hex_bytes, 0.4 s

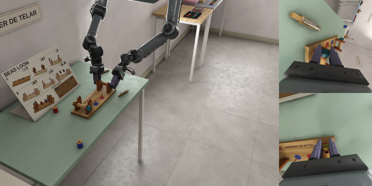R -266 894 1425, -3 100 -7, 40 8 91, 24. L -157 894 1379, -35 50 -79, -21 -86 -46, 29. Base. Camera 952, 1 57 82, 100 -1 0

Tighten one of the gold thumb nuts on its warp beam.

7EF8247FF7257FE7FCCE68008057FF800800800CB4800800800
